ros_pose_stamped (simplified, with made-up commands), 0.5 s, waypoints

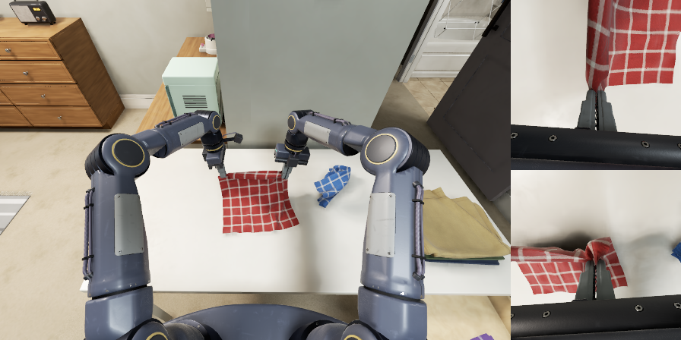R 602 -108 924, -11 14 -98, -2 -99 -14, 2. L 615 121 914, -11 -14 -98, -99 0 11, 2. Base. Head 0 49. Camera 53 0 1576, 66 0 -75, 0 -100 0
right_pose: {position: {x: 0.6016, y: -0.1083, z: 0.9238}, orientation: {x: -0.996, y: 0.004, z: 0.056, w: 0.072}}
right_gripper: {position: 0.0019}
left_pose: {position: {x: 0.6151, y: 0.1213, z: 0.9139}, orientation: {x: 0.705, y: -0.703, z: 0.010, w: 0.089}}
left_gripper: {position: 0.0015}
base: {forward: 0.0000, left: 0.0000, turn_left: 0.000}
head: {pan: 0.001, tilt: 0.849}

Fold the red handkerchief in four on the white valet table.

right_pose: {position: {x: 0.5861, y: -0.1105, z: 0.9223}, orientation: {x: -0.997, y: -0.007, z: 0.027, w: 0.071}}
right_gripper: {position: 0.0000}
left_pose: {position: {x: 0.5932, y: 0.1198, z: 0.9124}, orientation: {x: 0.713, y: -0.697, z: 0.029, w: 0.071}}
left_gripper: {position: 0.0000}
